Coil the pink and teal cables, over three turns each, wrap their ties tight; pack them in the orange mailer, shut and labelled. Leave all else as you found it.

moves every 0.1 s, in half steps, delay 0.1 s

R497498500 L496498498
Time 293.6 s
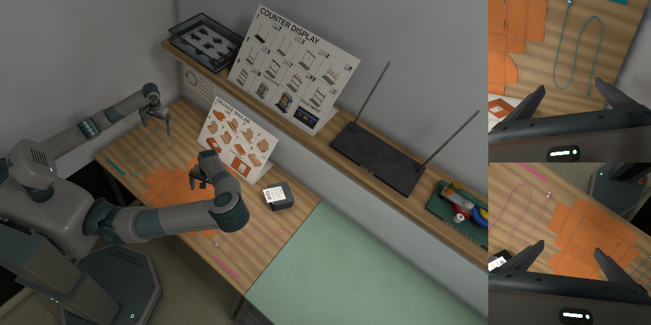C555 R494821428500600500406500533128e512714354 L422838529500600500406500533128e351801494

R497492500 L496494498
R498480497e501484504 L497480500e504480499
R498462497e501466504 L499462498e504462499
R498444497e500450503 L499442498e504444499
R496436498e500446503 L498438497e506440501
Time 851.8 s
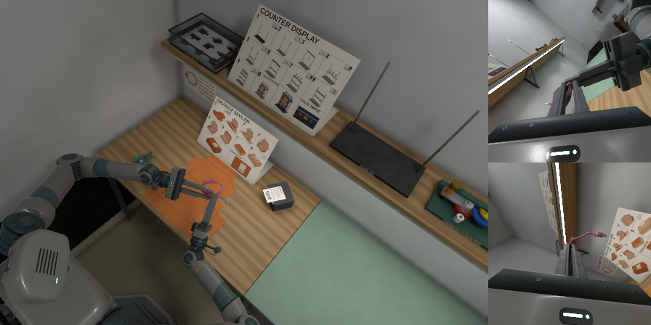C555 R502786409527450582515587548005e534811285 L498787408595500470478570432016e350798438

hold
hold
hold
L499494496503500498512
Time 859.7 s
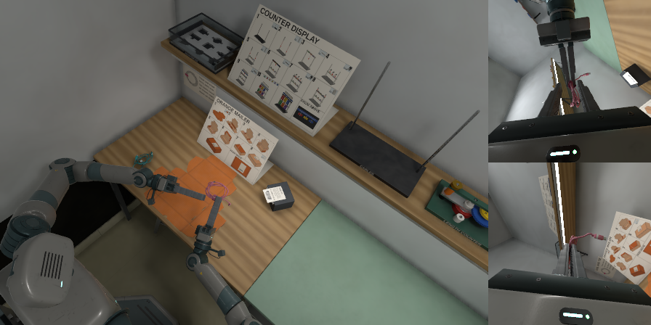C555 R509787405527451583516587547005e540811279 L494790404595499470515588545040e346800432

hold
hold
hold
hold
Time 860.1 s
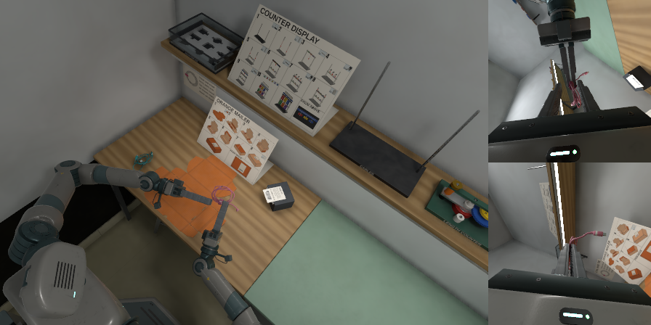C555 R512787402527450583516587547005e543811278 L497789401595500469515588545040e349800430

hold
hold
hold
hold
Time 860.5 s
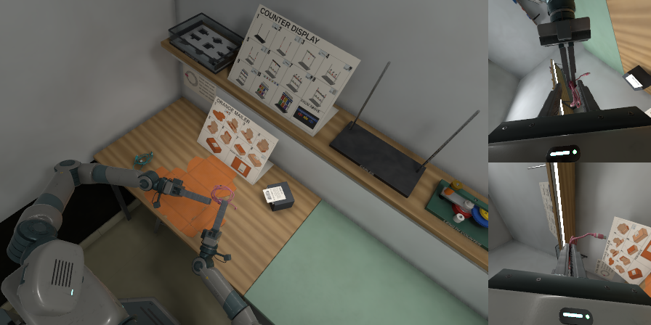C555 R513787402528450582516587547005e543811277 L498789401595500469515588546040e349800431

hold
hold
hold
hold
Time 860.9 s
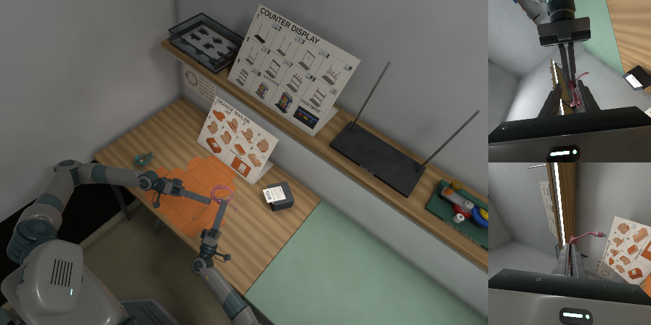C555 R513787402527450582516587547005e543811278 L497789401595500469515588545040e349799431

hold
L498496497501500502460
L491494502504502515500e500460520
R505500496498500501500 L483492511508502529500e496436531
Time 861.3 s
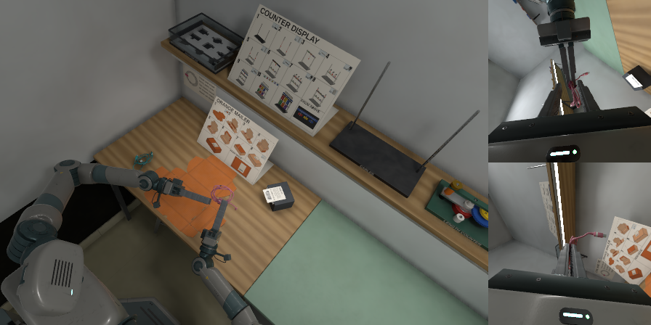C555 R513787402527450582516587547005e543811278 L497789401595500469515588546035e349799431

R540510486485496504500 L469500529508504539500e487424533
R580522479471494505500 L455516543508504542500
R611534470458490508500 L440532557508504542500
R617542467452488510500e567392397 L428546567506504541500
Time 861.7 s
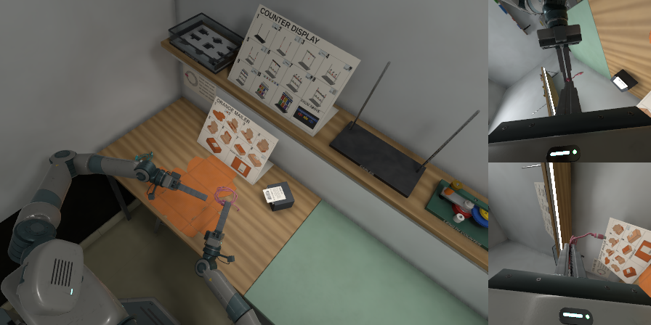C555 R518789401527457586514590541005e547807272 L493790406593519468499587549000e347788436

R615554466447488511500e561384402 L416560578504504540500
R611564470443488511500 L408572587502506539500
R605580472439488512500 L403582593500506538500
R595590472434486513500 L401588595498506537500
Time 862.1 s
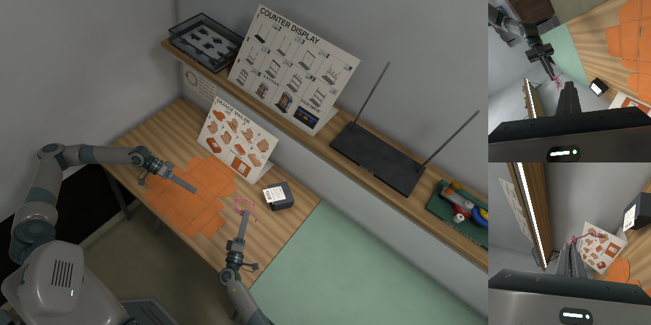C555 R538798396522486597506599513005e557788255 L480800419584542467479583552000e338780437

R576596477434486513500 L403590591497504532500
R558596480434486513500 L410588586498504530500e485492497
R536604487440488511500 L413590580495504529500
R519612492447492511500 L417592580493504531500
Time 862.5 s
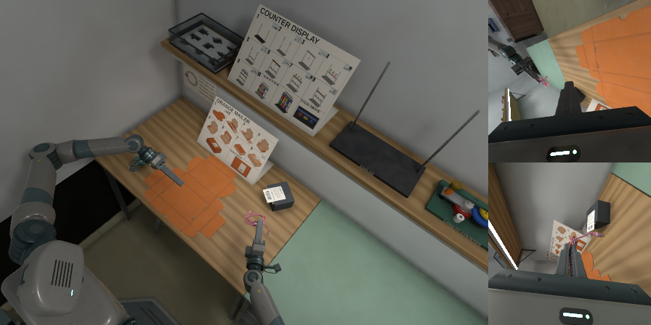C555 R553814392513524596499597476005e562770249 L464815435573557463465578552000e332779435

R508626497458496508500 L424592572492502529500
R503628500468498505500 L434586562491502527500
R500602500478500502500 L448574548491502525500
R499556498 L463560534490502523500
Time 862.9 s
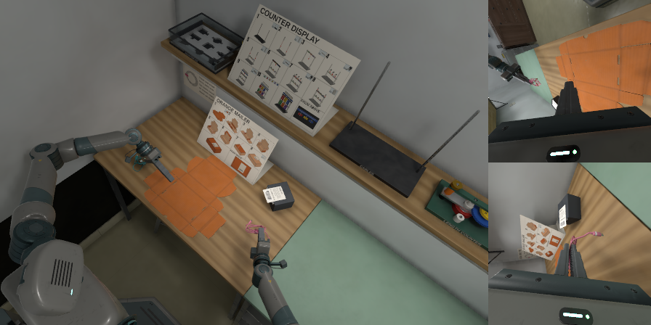C555 R555835391508549587495587451005e564761259 L450831448562567459453574549000e334779435

R498518497 L478538517492502516500
R498502497 L489520506
hold
hold
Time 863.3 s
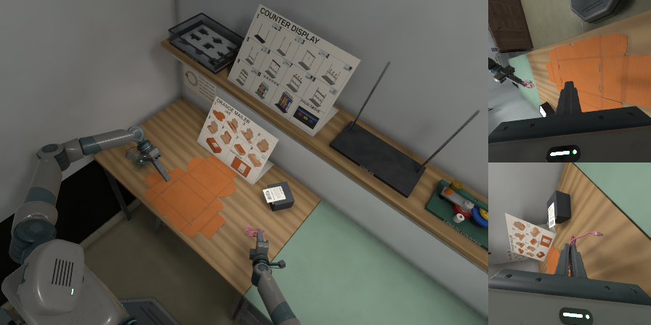C555 R555842392508553584495585447005e564762262 L446839453555570454447571546000e338781436

hold
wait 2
L500498500
hold
hold
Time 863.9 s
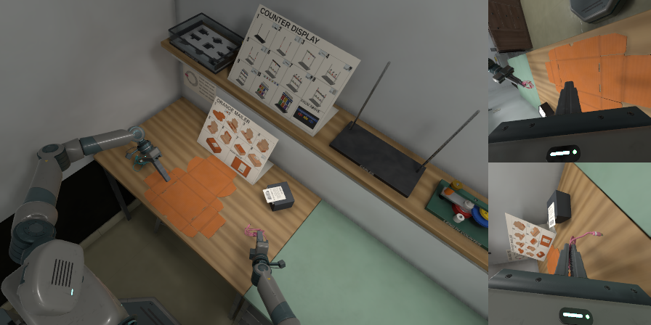C555 R555842392508553584495585447005e564762262 L446840453554571455446571546000e339781436

hold
R502526506504500499500
R505554514507500499500
R505574516510500500500
R507572512512500499500
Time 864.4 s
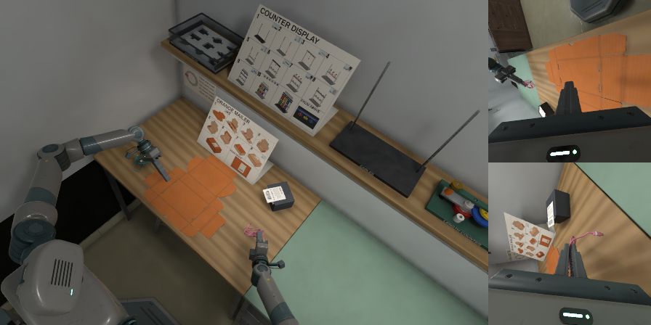C555 R555846393507552585495586449005e563768263 L446840453554571455446571546000e339781436

R498564501
R494552492
R485540484
R482534481
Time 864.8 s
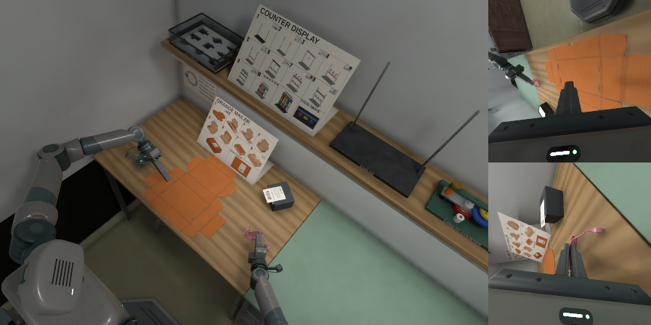C555 R556858394508547588496588453005e559783261 L446840453554571455446571546000e339781436

R480528478
R480524478496500501500
R483518478493500501500
R487514480490500500500
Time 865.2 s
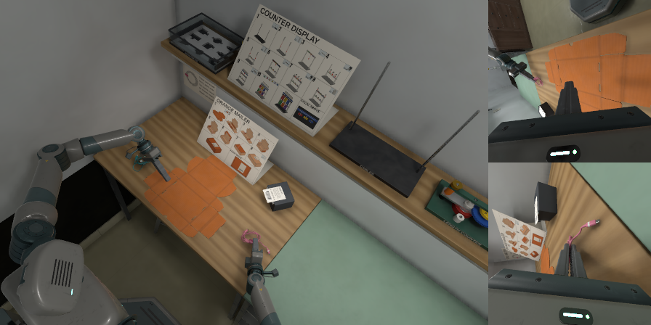C555 R553863391508548588496588453005e557788258 L446840453554571455446571546000e339781436

R492510486
hold
hold
hold
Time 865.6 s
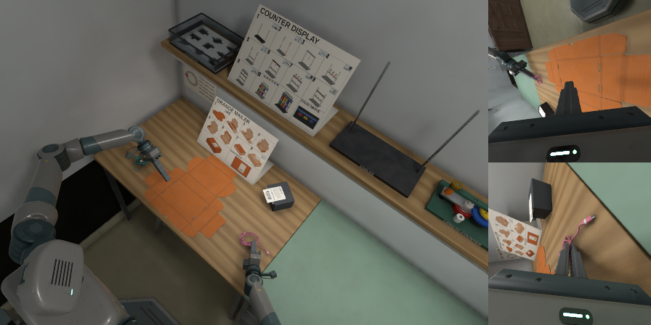C555 R551866389508551586496586449005e558786259 L446840453554571455446571546000e339781436

hold
R499496498494500502511
R498496497488500501512
R498502494481500502500
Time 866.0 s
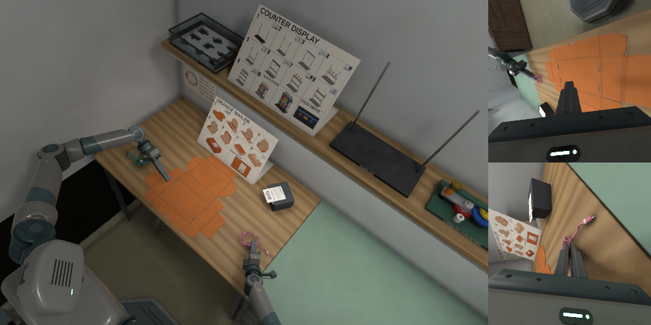C555 R551865389508551586495586449015e558785260 L446840453554571455446571546000e339781436

R498502491481500502500
R497502480481500502500
R499500466481500502500
R497496451483500501500
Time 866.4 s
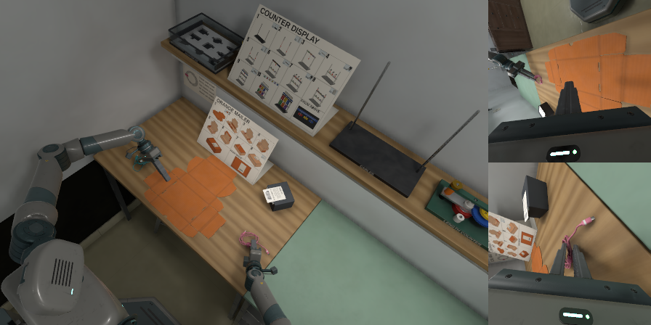C555 R551865388507560580495580440017e561775266 L446840454554571455446571546000e339781436

R498486446486500501500 L500496497
R496464440488500501500
R495440438488500501500
R490416442484500502500e511396479
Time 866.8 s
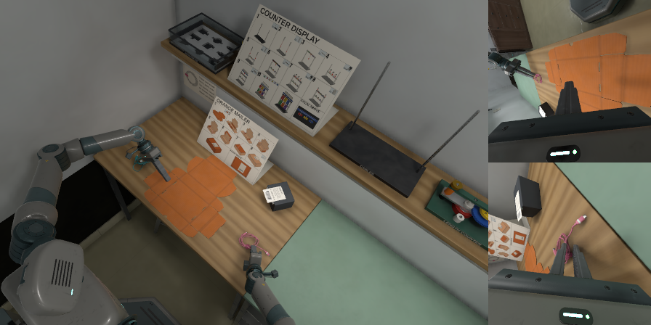C555 R550863380507567574494575434017e563766264 L446840453554571455446571546000e339781436

R487404451481500502500e509390485
R487426470e504414495
R492460483490500500500e501452502
hold
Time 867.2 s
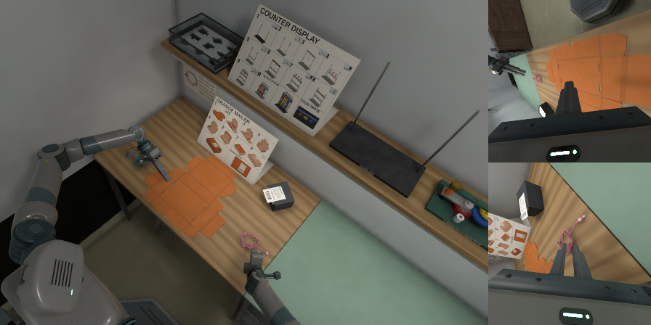C555 R549849371506573568493568427017e565749260 L446840453554571455446571546000e339781436

hold
hold
R486478508499522518483e499504506
R472458519498544540500e499504511
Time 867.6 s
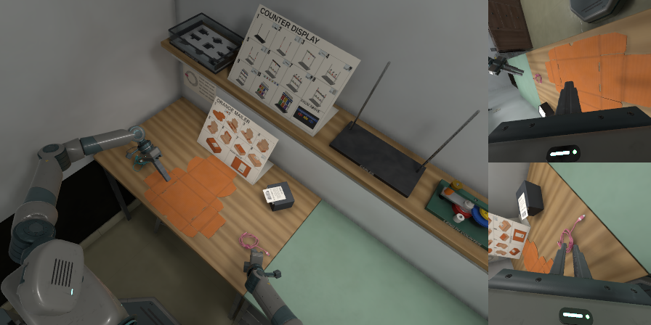C555 R548848371506575566493567426017e565747260 L446840454554571455446571546000e339781436

R445448540496560556500
R423452557494566563500
R397464576490566566500
R379476589490566569500
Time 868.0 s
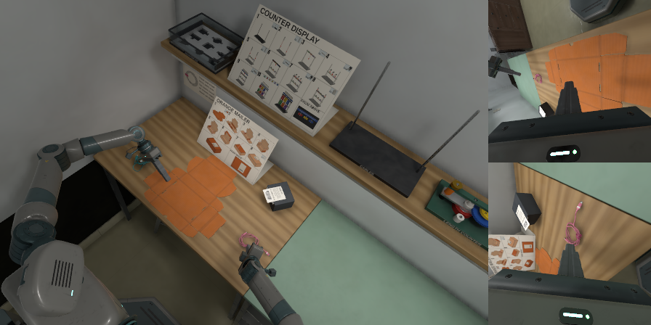C555 R541841376505577563454558433000e565747264 L446839453554571455446571546000e339782436

R363490601488566570500e478540634
R354502609487568574500e468548641 L499502498
R349516612483568576500e456558646 L499518498
R348528611480566579500e444576640 L499536498
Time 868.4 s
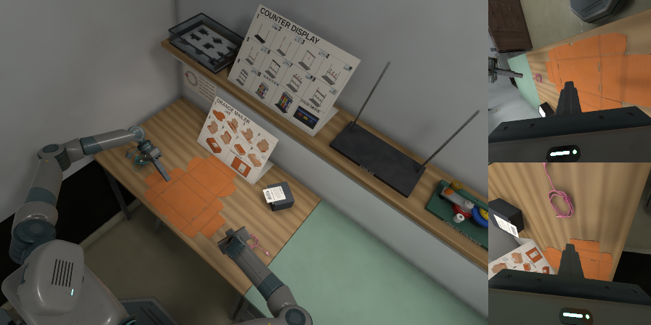C555 R519838394495582558413525457000e562753285 L446840454554571455446571546000e339781436

R354542609476566580500e439586624 L499550496
R363550601473564582500e432594608 L499554496
R379560589470564585500e432596588 L500556497
R397564576466562587500e432606566 L500554497
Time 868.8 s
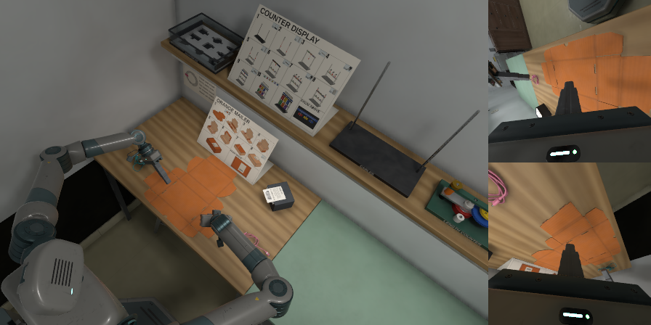C555 R494845413477583551403476495000e552767308 L446847454554570454446571546000e340785435

R425570556462560588500 L500556497
R451566538461554586500 L500552497
R476546518472538562500 L500536497
R492522506
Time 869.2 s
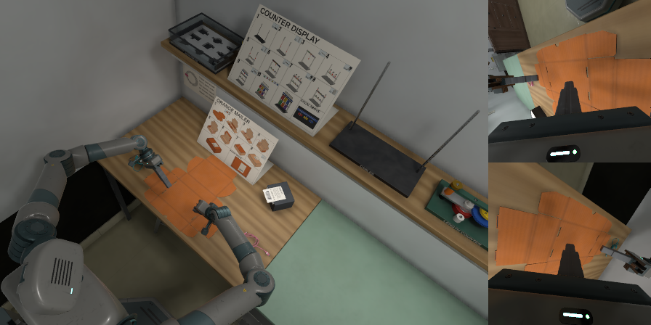C555 R479857425453576545433436537000e541785317 L446857454554570454446571546000e343789434

hold
hold
hold
L500498497
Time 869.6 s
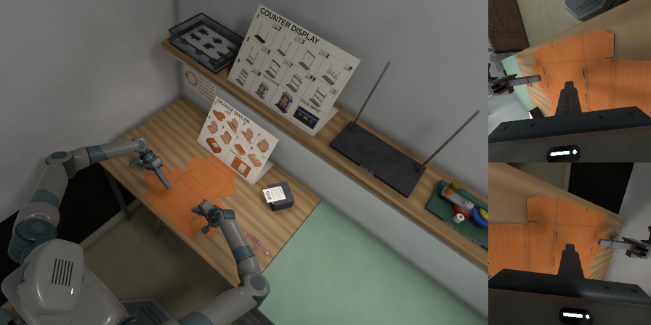C555 R478860426446571545446429546000e539791316 L446860454554571455446571546000e343790434

hold
R502498496
R504498495
hold
hold
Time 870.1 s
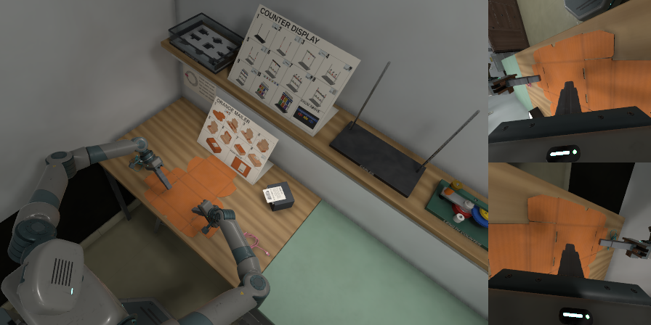C555 R478860426446571546446429546000e539791316 L446860454554571455446571546000e343790434

L502498496
hold
hold
R500514497 L500512497
R500528497 L499526498e518508501
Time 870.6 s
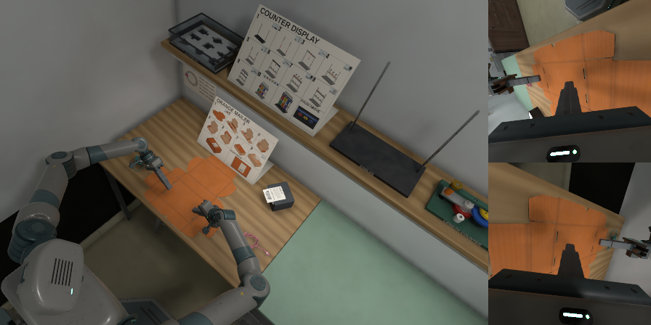C555 R478860426446571546446429546000e539791316 L446860454554571455446571546000e343790434

R499534498 L498532497
R499528498 L500528497
R499522498 L500524497
R499520496 L502520496
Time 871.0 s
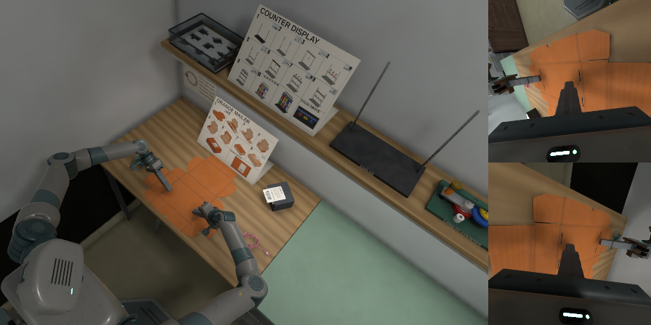C555 R478865426446571545446429546000e537794316 L446865454554571455446571546000e345792434

R500514497 L500514497
R501508492 L499506493
R502508470 L502506470
R506508442e529496462 L505504445
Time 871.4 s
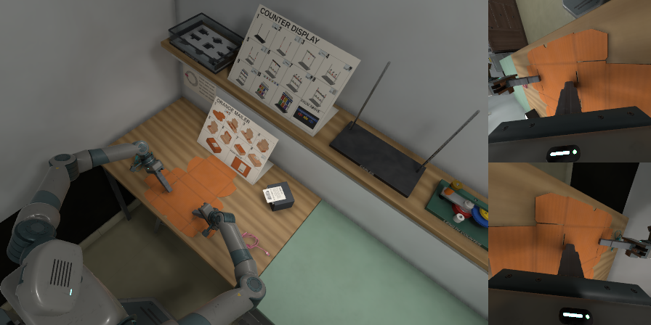C555 R478867426446570546446429545000e536795316 L446867454555570455447571546000e346793433

R509510420e539494446 L510506421
R510510411 L511506410
R508510410 L511506407
R508510413 L511506410
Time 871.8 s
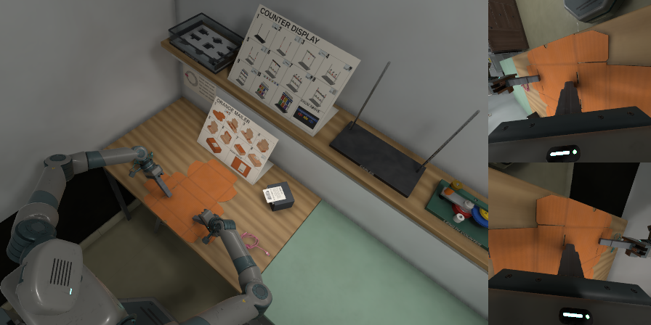C555 R479866416446570547446429545000e542794307 L447867444555571455446571546000e340793432

R508510413 L511506410
R507510411 L511506410
R507510411 L510506409
R507510411 L511506407e494504495
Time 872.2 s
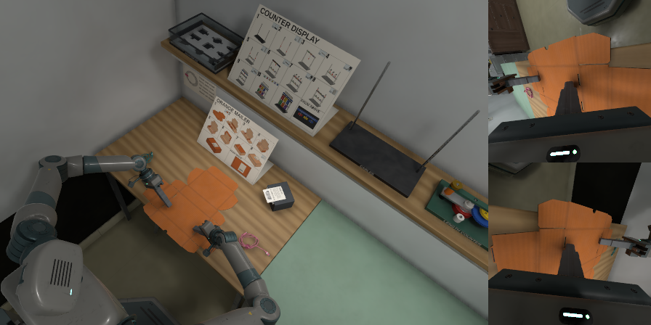C555 R481866403446570547446429545000e548793296 L448867431555571455446571546000e336793430

R507510411 L510506409
R508510415e521490443 L511506413
R504510436 L508506435
hold
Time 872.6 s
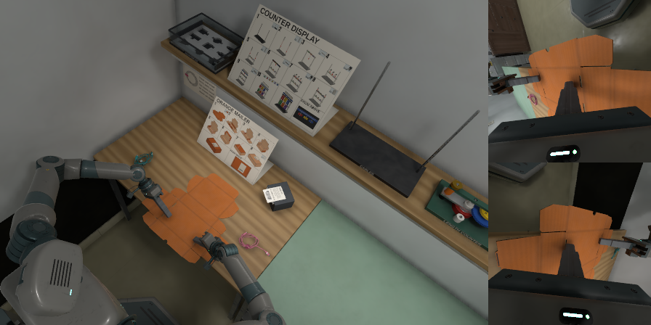C555 R483866389446570547446429545000e553792284 L449867417555571455446571546000e333793430

R496510482496498501500 L504506482498500501500
L501506489
R497508492
hold
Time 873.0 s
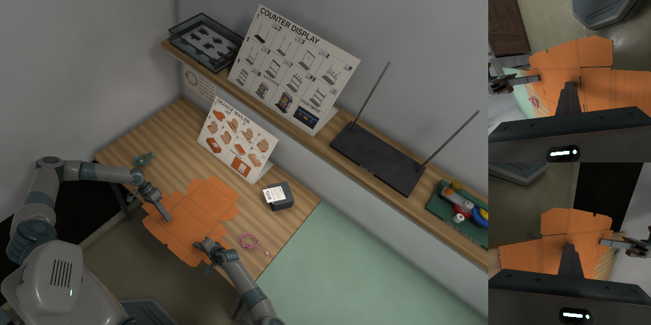C555 R483867385446570547446429545000e554791281 L450867413555571455446571546000e333793429

hold
R498494494 L501494492
R500486500 L502486496
R507484525500496500500 L505484516498498501500
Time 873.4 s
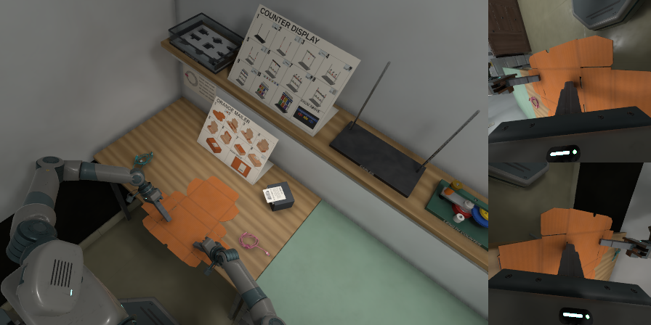C555 R483867385446570546446429545000e554791281 L450867413554571455446571546000e333793429

R514488550500494500500 L509488541500494500500
R511502547500494500500 L508504539500494500500
R507514528 L506516523
R502518506 L501518504
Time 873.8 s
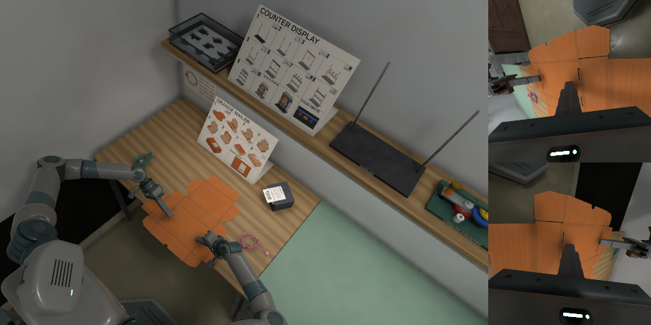C555 R485866392444571544445429544000e552791286 L451866419555571456445571544000e334793430

R502514496 L498512497
R499514488 L498510491
R498512481499502498500 L496510485501502502500
R495512474499504498500 L496510478
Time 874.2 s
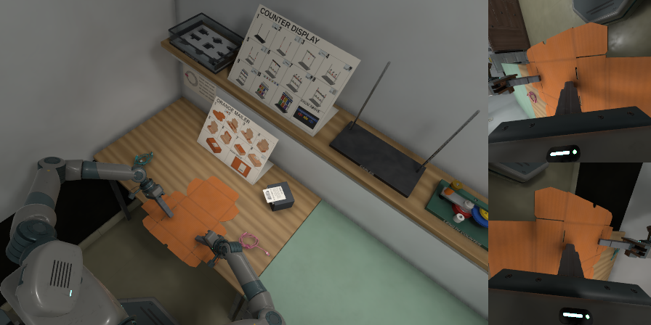C555 R485867392444570545445428543000e552793287 L452867419556570457445571544000e335794430

R494512467e506496485 L495510474500504503500
R492514463497504500500 L495510471498504501500
R493514465 L495510471500506503500
R493514472494502499500
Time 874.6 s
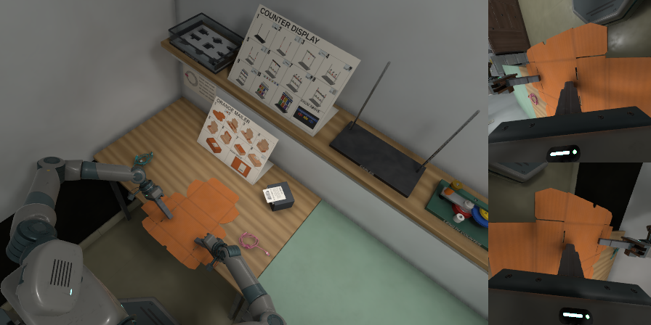C555 R484866389445569547446428543000e553792284 L451867417556570456446571545000e334794430

hold
hold
hold
R495512486 L497510487
R493510485 L496502488498500501500
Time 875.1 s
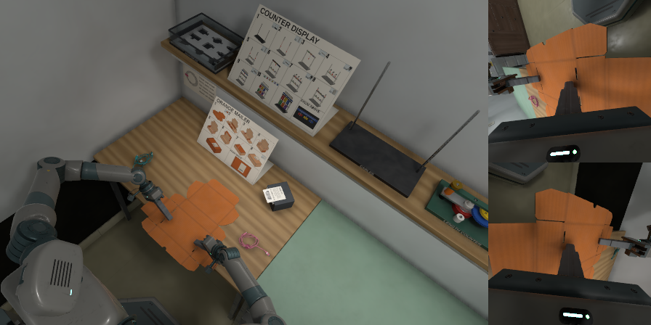C555 R484867388446570547446428544000e553791283 L451867415555571455446571546000e334794429

R491500485 L498470507500494497500
R486490483497498500500 L500434536503490490500e475466507
R474484470 L507416581506484485500
R464484457 L509424612506484482500
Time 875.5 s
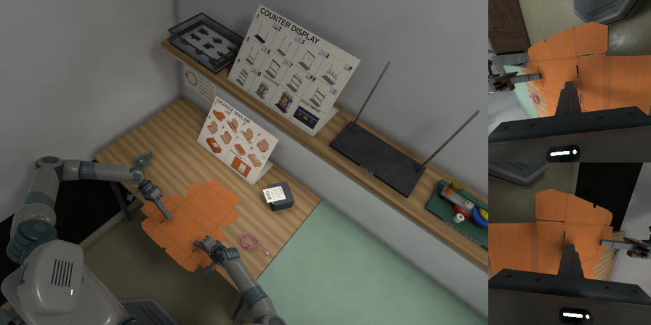C555 R483866386446570546446429545000e554791282 L451863417557570457446572544000e332792430

R459492451 L516448635505482484500
R463502453 L523466644505484484500
R474508467 L538482643504488489500
R487508480 L551494637504492492500
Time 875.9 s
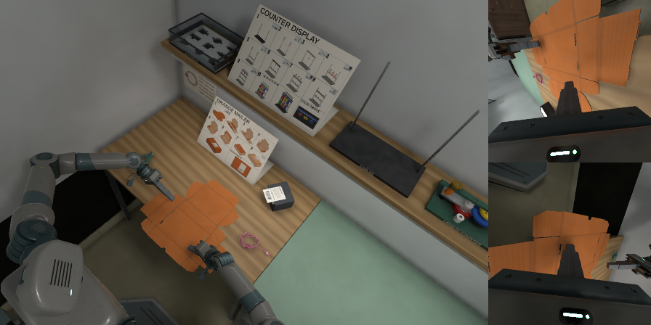C555 R477865379446571546446429545000e554791278 L453853438568565465449576542000e331789431

R497510492 L565504629e618520525
R499512496 L573512623e641514525
R499512498 L576516608
R500512497 L575520596
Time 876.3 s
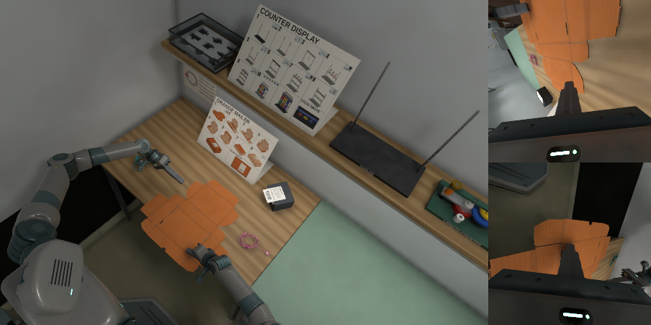C555 R475866377445570545446429545000e554792277 L463853462571562468451577541000e348792434

R500512497 L568524574
L552524548
R500508497 L537526525
L527524512
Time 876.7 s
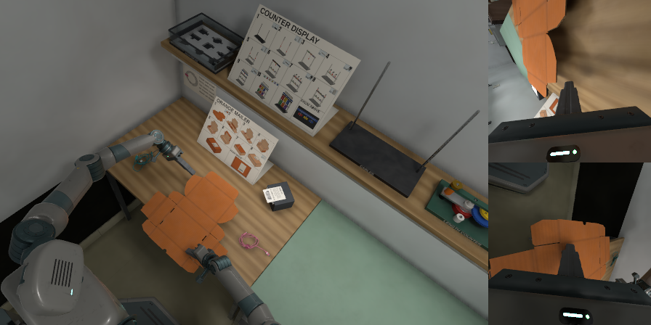C555 R475868377445570546446429545000e554793277 L475856476572562468451577541000e373793435

L525526509
L525524509
L527526512
L526522510
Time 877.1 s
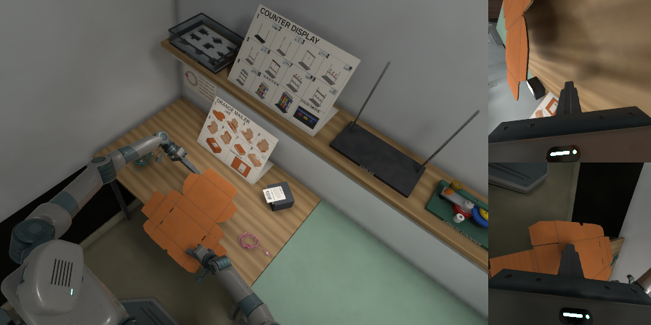C555 R475868377445570546446429545000e553793277 L480861479571562468451577541000e384794433

L517516502
hold
hold
R499502498499500498500
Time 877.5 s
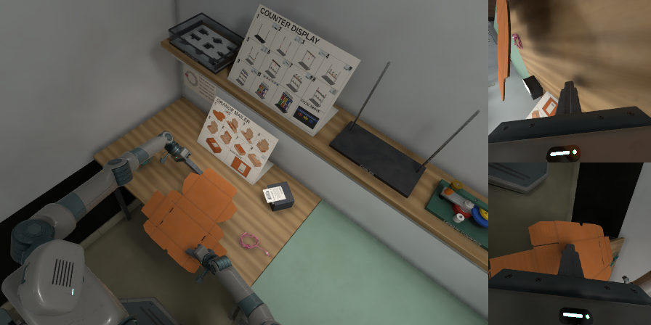C555 R475868377445570546446429545000e553793277 L484865480571562468451577541000e401791430

hold
L499496493
hold
L501496492
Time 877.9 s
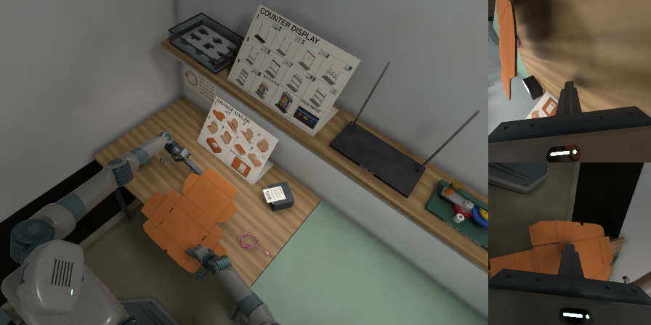C555 R475868377445570545446429545000e553793277 L483865480571563469451577541000e401790430

R499500498 L512500480
L530502464
R499498498 L543504454
L552498449
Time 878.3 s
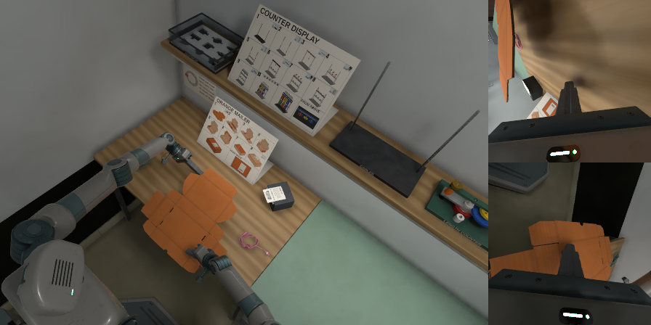C555 R475868377445570545446429545000e553793277 L486865478571563468450577541000e398792430

R499498498 L553496451
R499498498 L553496451
R499494498 L535490463
R503488500500500500500e505488506 L516482478e492496506
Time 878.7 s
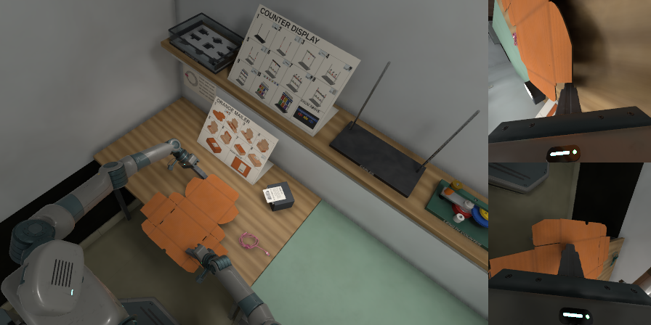C555 R475867377445570545446429545000e554793277 L495866470571563469450576541000e395796429

R525484516506500508500e504494495 L500482490
R552480538514500517500e493524475
R572482553520500525500e475562458
R560492542519500521500e470570465
